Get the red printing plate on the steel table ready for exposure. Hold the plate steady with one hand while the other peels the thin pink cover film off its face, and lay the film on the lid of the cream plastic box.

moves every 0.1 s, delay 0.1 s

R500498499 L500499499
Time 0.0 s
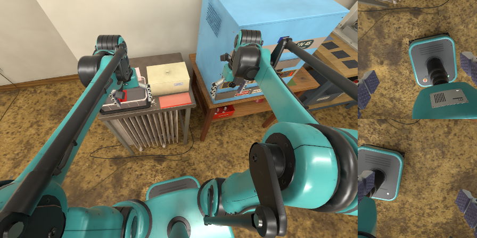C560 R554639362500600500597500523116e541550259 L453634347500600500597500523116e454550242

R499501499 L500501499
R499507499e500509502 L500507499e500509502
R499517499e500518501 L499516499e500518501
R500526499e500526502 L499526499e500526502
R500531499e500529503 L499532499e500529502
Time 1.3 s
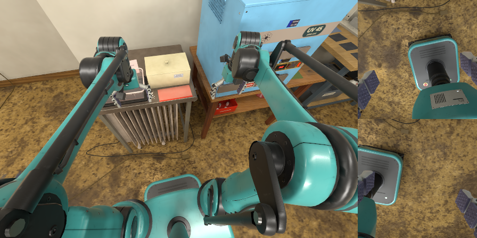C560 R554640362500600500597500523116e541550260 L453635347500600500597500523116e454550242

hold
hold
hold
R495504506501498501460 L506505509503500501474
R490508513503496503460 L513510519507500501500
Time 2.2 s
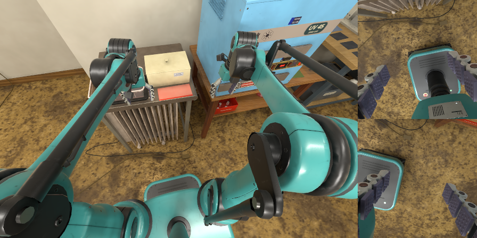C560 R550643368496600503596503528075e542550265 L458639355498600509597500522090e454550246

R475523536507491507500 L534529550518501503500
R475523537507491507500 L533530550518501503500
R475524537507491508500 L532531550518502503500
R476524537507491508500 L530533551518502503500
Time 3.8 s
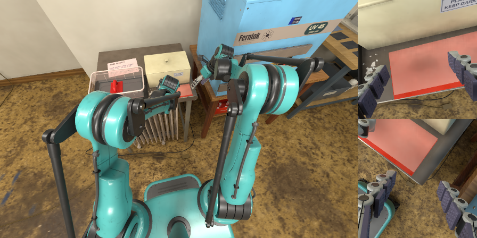C560 R528669405468593519580516558066e543562301 L483675405489577563598500518090e468567285

hold
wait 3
R499497498 L499497499
R499496498 L499496498
hold
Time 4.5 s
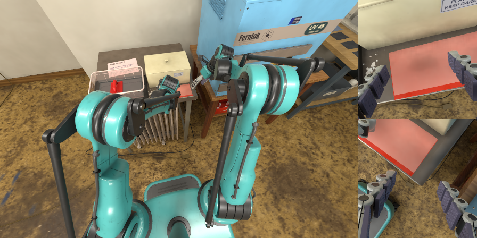C560 R528669405468593519580516558066e543562300 L483675405489577563598500518090e468567285

hold
hold
hold
R499501500 L500514506500499500500
R499504501 L500528512
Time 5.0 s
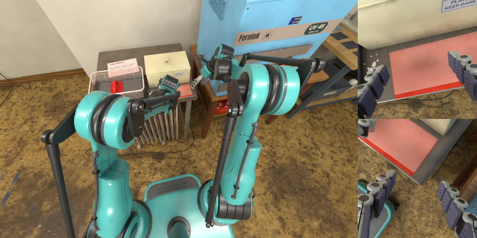C560 R528668405468593519580516558066e543562300 L483675404489577563598500518090e468566285

R498507503 L500537515500498501500
R498508504 L499536512
R498507503500499500500 L499527506
R499506502 L499518501500499500500
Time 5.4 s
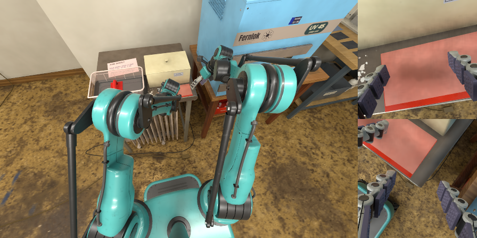C560 R528671406468593519580516558066e543563301 L483686409487577563598501519090e470573292

R499507502 L499510499
R499508503 L500504499
R498508503 L502502499500503500500
R498508504 L505501499500506500500
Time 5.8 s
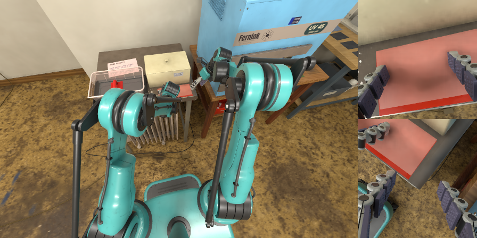C560 R528674408468593519579516559066e543565304 L483689409487576563598500520090e471576295

R498507503 L510501499500511500500
R499507504 L514501500499515500500
R499508503 L517501500499518500500
R499508503 L518501501499519500500
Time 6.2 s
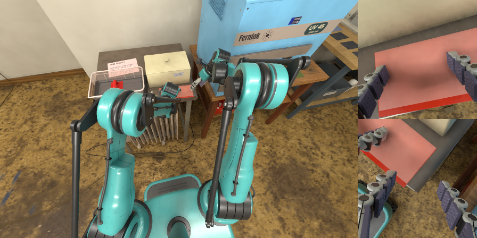C560 R527677409468593519579516559066e543566307 L486689409494576564600500509090e470576295

R498508503 L517501501500519500500
R499507504 L515502500500517500500
R499507504 L512503500500513499500
R499507503500499500500 L508504500500509499500
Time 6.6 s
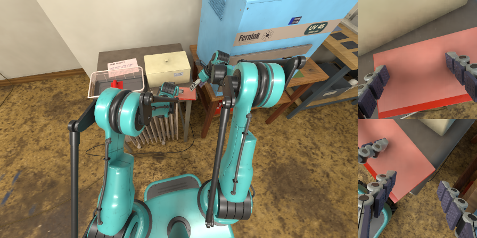C560 R527680410468593519579516559066e543568309 L491689410505576564600501491090e469575295

R499505502
hold
hold
hold
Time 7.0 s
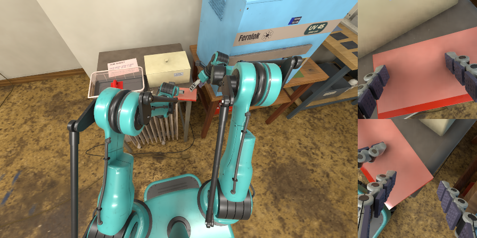C560 R527681411467593518579516559066e543570311 L492689410508576564599501486091e469576296

hold
R496508503500498499500
R492517505500495499500
R491522505
R493521502
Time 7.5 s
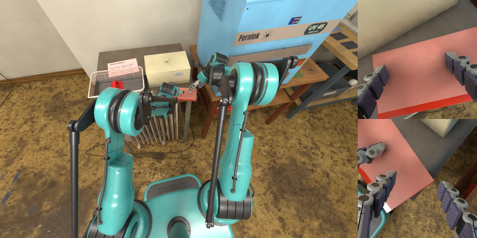C560 R526685412467593518577515562066e543571313 L492689410509576564599501486091e469576296

R494513497
R494506495
R494498495
R496494497
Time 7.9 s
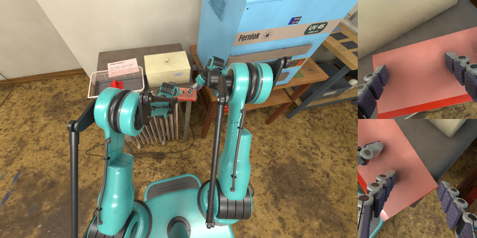C560 R524689412467593517576515563066e542574316 L492689410509576564599501485091e469576296

R496492497
R496490497
R496488497498499502500
R496487498497500505492
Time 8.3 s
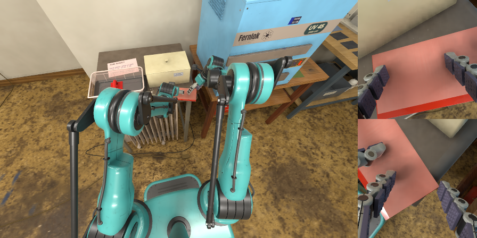C560 R523687411468593517577515563066e542573315 L492689410509576564599501485091e468575296

R497490498497505508500 L501503500499500499500
R499493500499512510486
R500495499501517510500
R501496498501519510493
